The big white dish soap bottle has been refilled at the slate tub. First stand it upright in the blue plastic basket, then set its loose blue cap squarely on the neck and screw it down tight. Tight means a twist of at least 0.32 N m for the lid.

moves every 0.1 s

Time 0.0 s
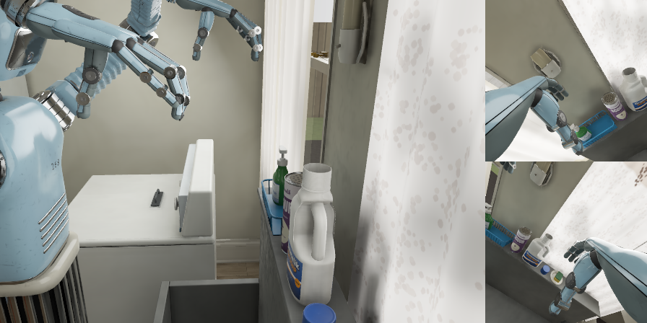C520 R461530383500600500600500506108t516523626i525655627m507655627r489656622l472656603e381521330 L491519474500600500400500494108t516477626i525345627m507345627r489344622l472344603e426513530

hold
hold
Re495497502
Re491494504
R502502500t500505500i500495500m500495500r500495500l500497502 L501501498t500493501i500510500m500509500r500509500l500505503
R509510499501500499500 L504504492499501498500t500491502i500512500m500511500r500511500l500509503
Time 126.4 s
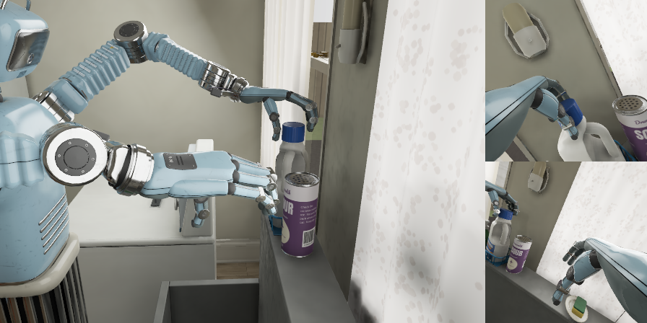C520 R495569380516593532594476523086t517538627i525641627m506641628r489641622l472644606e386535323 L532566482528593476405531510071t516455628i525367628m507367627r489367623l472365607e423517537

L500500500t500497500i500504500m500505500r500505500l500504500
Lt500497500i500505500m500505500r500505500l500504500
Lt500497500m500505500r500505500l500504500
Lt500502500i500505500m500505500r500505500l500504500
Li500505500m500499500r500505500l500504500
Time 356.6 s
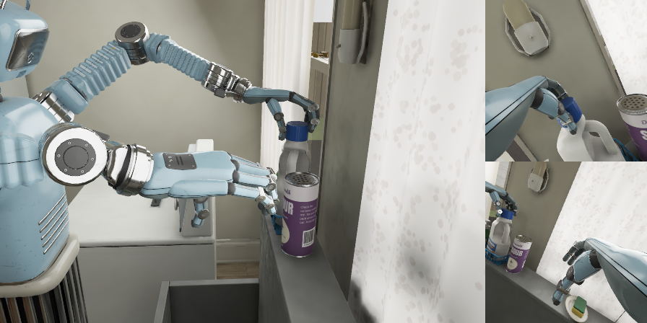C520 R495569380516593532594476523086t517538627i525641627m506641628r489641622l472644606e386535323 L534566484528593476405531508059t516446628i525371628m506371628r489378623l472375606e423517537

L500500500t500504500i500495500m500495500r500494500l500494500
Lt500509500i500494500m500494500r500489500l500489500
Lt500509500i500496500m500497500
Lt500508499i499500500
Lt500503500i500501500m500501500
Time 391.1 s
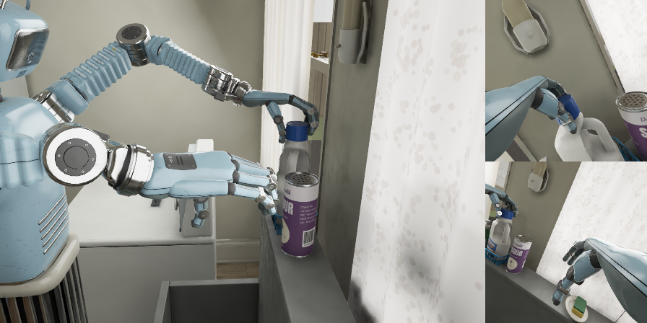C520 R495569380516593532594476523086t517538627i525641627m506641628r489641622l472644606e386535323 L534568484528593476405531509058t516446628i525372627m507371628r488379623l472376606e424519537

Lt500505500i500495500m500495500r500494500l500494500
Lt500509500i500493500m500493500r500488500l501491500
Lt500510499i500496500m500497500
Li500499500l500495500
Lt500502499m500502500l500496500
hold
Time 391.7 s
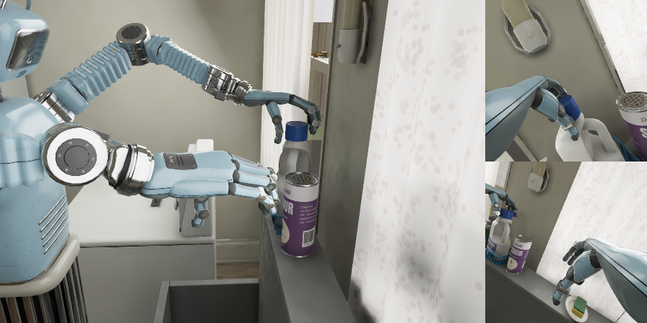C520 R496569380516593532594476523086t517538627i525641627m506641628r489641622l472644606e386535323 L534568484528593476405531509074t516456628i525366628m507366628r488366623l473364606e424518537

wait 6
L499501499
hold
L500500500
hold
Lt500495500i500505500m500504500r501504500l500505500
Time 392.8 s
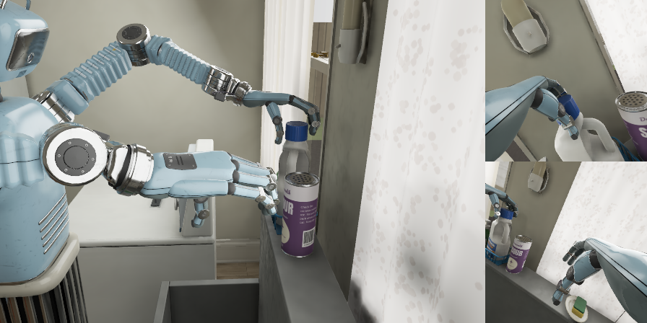C520 R495569380516593532594476523086t517538627i525641627m506641628r489641622l472644606e386535323 L534568484528593476405531509072t516455628i525366628m507367628r488366623l473363606e424519537

Lm500505500
Lt500495500i500505500m500505500r500504500l500505500
Lt500495500i500505500m500505500r500505500l500505500
Lt499500500i500505500m500505500l500505500
Lt499500500i499500500m500500499r500506500l500505500
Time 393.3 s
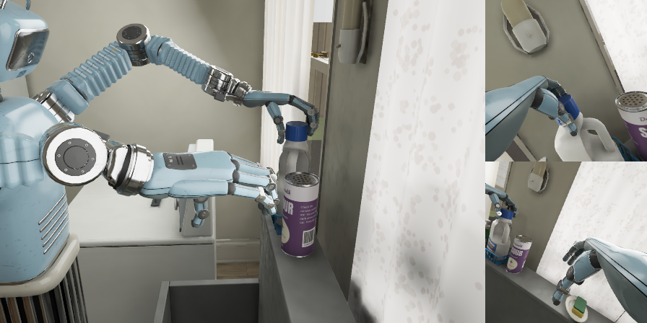C520 R495569380516593532594476523086t517538627i525641627m506641628r489641622l472644606e386535323 L534568484528593476405531509060t516449628i525373627m507373628r489373623l473372606e424519537

Lt500494500i499503500m500501499
Lt501486500i499507500m500503499
Lt501482500i499511500m500506500
Li499512500m500507500
Lt500485499i499513499m500509499r500502500l500502500
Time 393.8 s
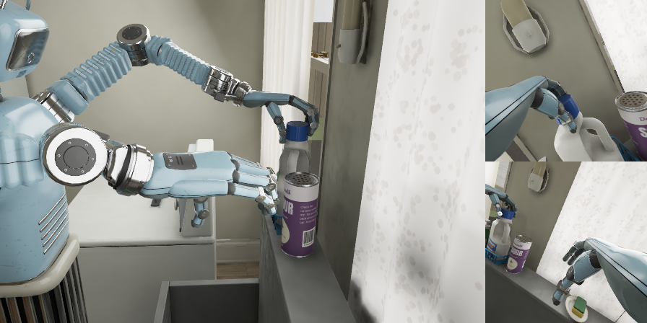C520 R495569380516593532594476523086t517538627i525641627m506641628r489641622l472644606e386535323 L534569484528593476405531509054t516443629i525373628m507372627r489377623l473374606e424519537

Li499514499m500510499
hold
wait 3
L500499501
hold
hold
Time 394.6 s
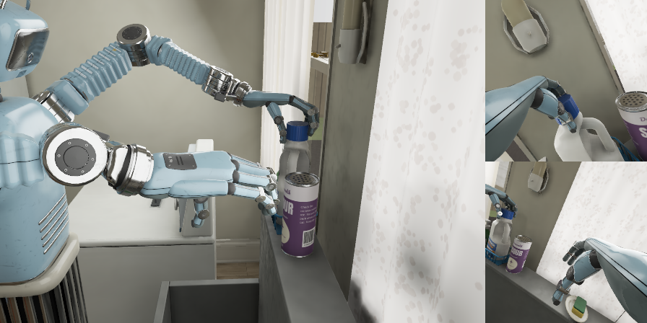C520 R495569380516593532594476523086t517538627i525641627m506641628r489641622l472644606e386535323 L534569484528593476405531509054t516443629i525373627m507372627r489378623l473376606e424519537

L499499501t501490499i499511500m500508500
Lt500496500i500504500m500503500
Lt500501500i500499500m500499500r500499500l500499500
Lt500503500i500497500m500497500r500497500l500497500
L500499501t500504500i500495500m500495500r500494500l500494500
Lt500509500i500494500m500494500r500489500l500488500
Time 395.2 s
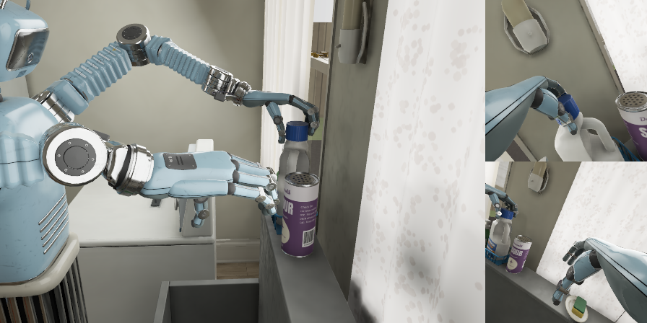C520 R495569380516593532594476523086t517538627i525641627m506641628r489641622l472644606e386535323 L534568484528593476405531509061t516447629i525370628m507369628r489376623l473373606e424519537

Lt500510499i500496500m500497500
Lt500509499i500499500m500500499
Lt500503499m500501500
Lt500499500
hold
Lt500499500
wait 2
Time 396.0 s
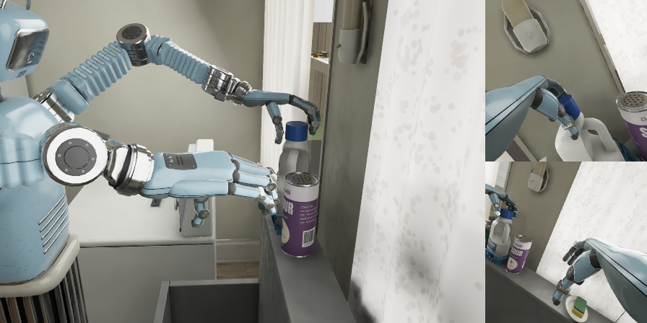C520 R495569380516593532594476523086t517538627i525641627m506641628r489641622l472644606e386535323 L534568484528593476405531509072t516455628i525367628m507366628r489367623l473363606e424518537

hold
hold
L499500499
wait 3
Lt500495500i500505500m500505500r500504500l500505500
hold
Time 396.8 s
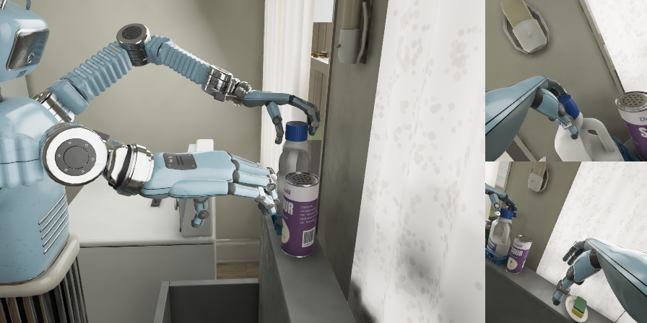C520 R495569380516593532594476523086t517538627i525641627m506641628r489641622l472644606e386535323 L534568484528593476405531509067t516453628i525369628m507369628r489369623l473366606e424519537

Lt500495500i500505500m500505500r500504500l500505500
Lt500495500i500505500m500505500r500505500l500505500
Lt500495500i500505500m500505500l500505500
Lt500499500i499500500m500500499r500505500l500504500
Lt500495500i499503500m500501499
Lt500488500i499508500m500504499l500501500
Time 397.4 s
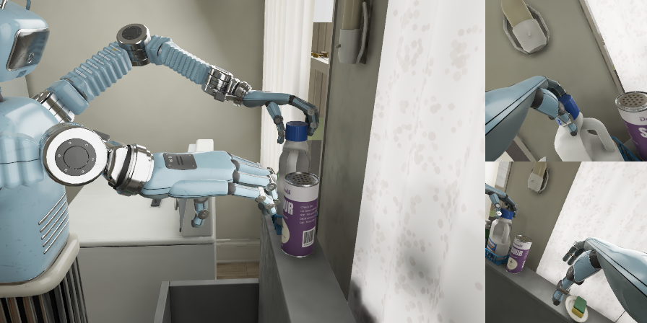C520 R495569380516593532594476523086t517538627i525641627m506641628r489641622l472644606e386535323 L534568484528593476405531509060t516449628i525373628m507372627r489376623l473374606e424519537

Lt500483500i499512500m500507500
hold
Lt501485499i499513499m500509500r500502500l500502500
L500500501i499514499m500510499
hold
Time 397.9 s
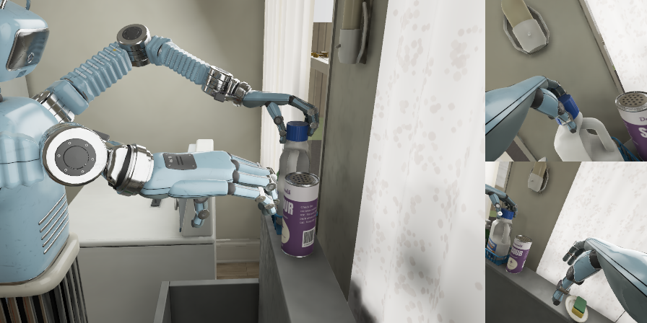C520 R495569380516593532594476523086t517538627i525641627m506641628r489641622l472644606e386535323 L534569484528593476405531509055t516444629i525373628m507372627r489378623l472376606e424519537

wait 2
Lt500490499i499511499m500508499
Lt500496500i500504500m500503500
Lt500501500i500499500m500499500r500499500l500499500
Lt500503500i500497500m500497500r500497500l500497500
Lt500504500i500495500m500495500r500494500l500494500
L500500500t500509500i500494500m500494500r500489500l500489500
Lt500510499i500496500m500497500
Lt500508499m499500500
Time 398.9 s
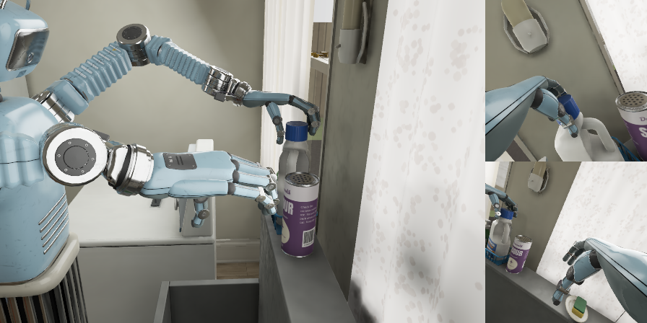C520 R495569380516593532594476523086t517538627i525641627m506641628r489641622l472644606e386535323 L534569484528593476405531509071t516453628i525366628m507365627r489368623l472365606e424519537

Lt500503499m500501500
Lm500501500l500499500
Lt500499500
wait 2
Lt500495500i500504500m500505500r500504500l500505500
hold
Lt500495500i500504500m500505500r500504500l500505500
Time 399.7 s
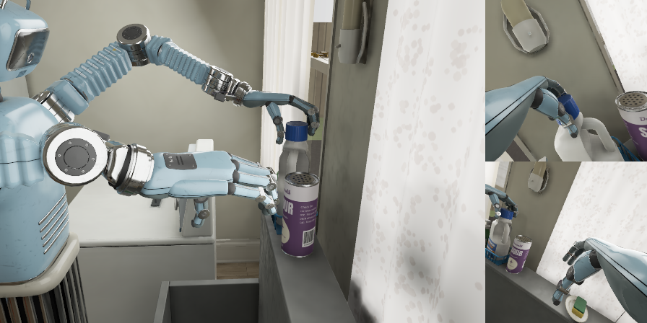C520 R495569380516593532594476523086t517538627i525641627m507641628r489641622l472644606e386535323 L534569484528593476405531509065t516451628i525370628m506371627r489370623l472368606e424519537

Lt500495500i500505500m500505500r500504500l500504500
Lt500495500m500505500r500504500l500505500
Lt500501500i500505500m500499500r500505500l500505500
Lt500498500i500501500m500501500r500505500
Lt500491500i499505500m500503499
Lt500484500i499509500m500506499
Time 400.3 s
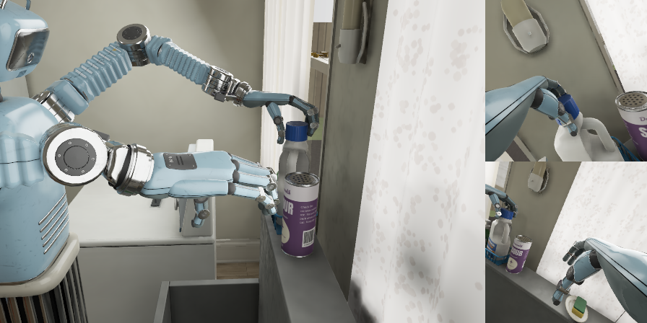C520 R495569380516593532594476523086t517538627i525641627m507641628r489641622l472644606e386535323 L534569484528593476405531509059t516448628i525373628m506372627r489377623l472374606e424519537

Lt500483499i499511499m500507499
Lt501484499i499513499m500509499r500501500l500502500
hold
Lm500510499
hold
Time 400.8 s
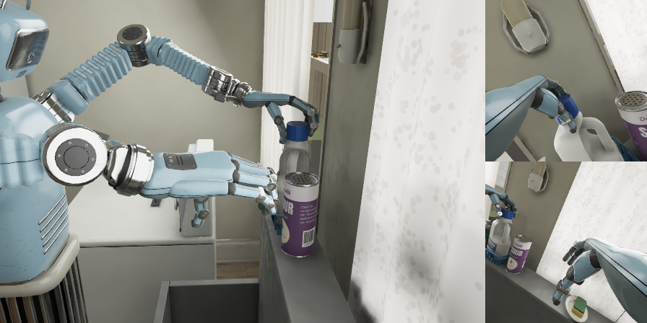C520 R495569380516593532594476523086t517538627i525641627m506641628r489641622l472644606e386535323 L534569484528593476405531509054t516443628i525373628m506372627r489378623l472376606e424519537

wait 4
L499499501
hold
hold
Lt500489499i499511499m500508499
Lt500496500i500504500m500503500
Lt500501500i500499500m500499500r500499500l500499500
Lt500503500i500497500m500497500r500497500l500497500
Lt500504500i500495500m500495500r500494500l500494500
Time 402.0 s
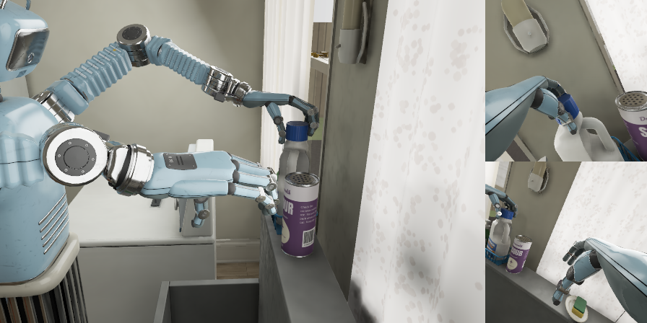C520 R495569380516593532594476523086t517538627i525641627m506641628r489641622l472644606e386535323 L534569484528593476405531509059t516446628i525371628m506370627r489377623l472375606e424519538

Lt500509500i500493500m500493500r500489500l501491500
Lt500510499i500495500m500497500
Li500499500m500501500l500494500
Lt500502500m500502500
L500500500t500499500
Ll500499500
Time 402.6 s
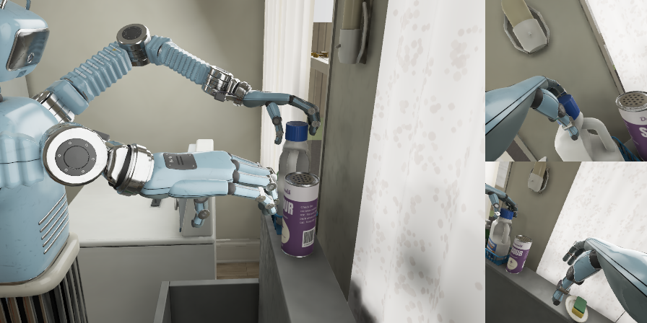C520 R495569380516593532594476523086t517538627i525641627m506641628r489641622l472644606e386535323 L534569484528593476405531509072t516455628i525366628m506367627r489366623l472364607e424519537

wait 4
L499500500
hold
hold
L500500500t500495500i500504500m500505500r500504500l500504500
hold
Lt500495500i500505500m500505500r500504500l500504500
Lt500495500i500505500m500505500r500504500l500504500
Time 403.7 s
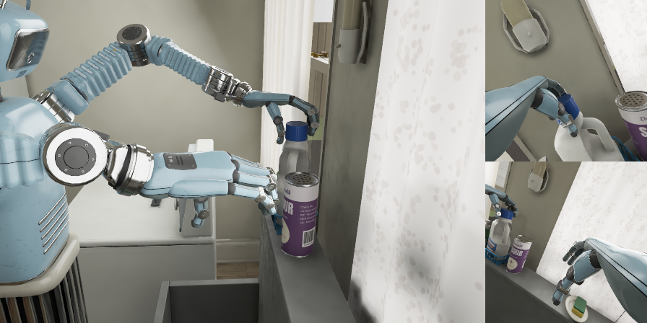C520 R495569380516593532594476523086t517538627i525641627m506641628r489641622l472644606e386535323 L534569484528593476405531509063t516450628i525370628m506371627r489370623l472367607e424519537

L499500500t499500500i500505500m500505500r500504500l500504500
Lt500501500i499500500m500499500r500505500l500504500
Lt500494500i499503500m500501500r500504500l500504500
Lt501487500i499507500m500504499
Lt501481499i500511499m500507499
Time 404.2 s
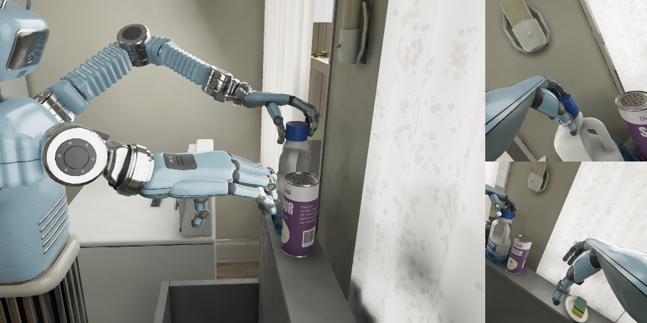C520 R495569380516593532594476523086t517538627i525641627m506641628r489641622l472644606e386535323 L534569484528593476405531509058t516447628i524373628m506372627r489376623l472374606e424519537

Li500512499
L500500500t500485499i499514499m500510499r500503500l500502500
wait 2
Lt500493500i500508500m500506500r500500499
Lt501500500i500501500m500501500r500499500l500499500
Lt500502500i500498500m500498500r500497500l500497500
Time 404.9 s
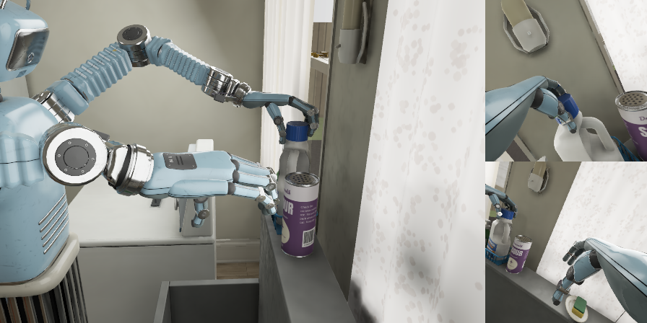C520 R495569380516593532594476523086t517538627i525641627m506641628r489641622l472644606e386535323 L534569484528593476405531509057t516445628i525372627m506371627r489378622l472375607e424519538

Lt500504500i500496500m500496500r500495500l500495500
Lt500510500i500493500m500493500r500489500l500490500
Lt500511499i500493500m500493500l500491500
Lt500509499i500498500m500499500
Lt500503500m500502500
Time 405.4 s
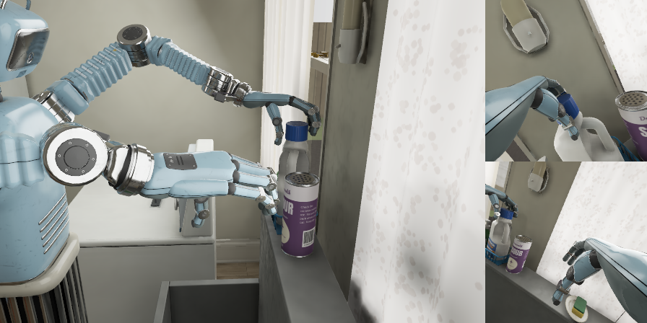C520 R496569380516593532594476523086t517538627i525641627m506641628r489641622l472644606e386535323 L534569484528593476405531509075t516457628i525365628m506365627r489367623l472364607e424519537

Lt500499500m500503500
hold
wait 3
Lt500495500i500505500m500505500r500505500l500504500
hold
Lt500495500i500505500m500505500r500505500l500504499
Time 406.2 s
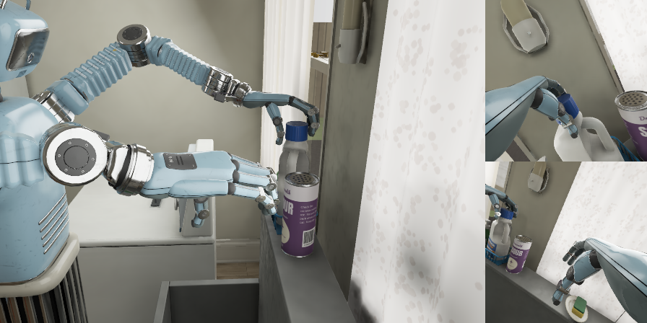C520 R495569380516593532594476523086t517538627i525641627m507641628r489641622l472644606e386535323 L534569484528593476405531509065t516451628i525370627m506370627r489370623l472367607e424519537

Lt500495500i500505500m500505500r500505500l500504499
Lt500498500i500505500m500501500r500505500l500505500
Lt500501500i499500500m500499500r500505500l500505500
Lt500495500i499503500m500502500
Lt500488500i499507500m500505499r500501500
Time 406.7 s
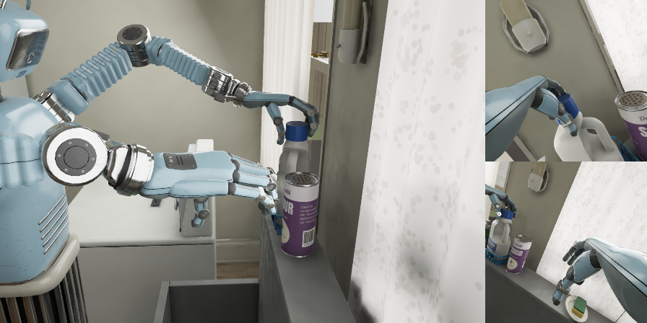C520 R495569380516593532594476523086t517538627i525641627m506641628r489641622l472644606e386535323 L534569484528593476405531509061t516449628i525373627m506371627r489377623l472374606e424519537

Lt500482499i499512499m500507499
Lm500507499
Lt501485499i499514499m500509499r500502500l500502500
Lm500510499
L500499501500501501500
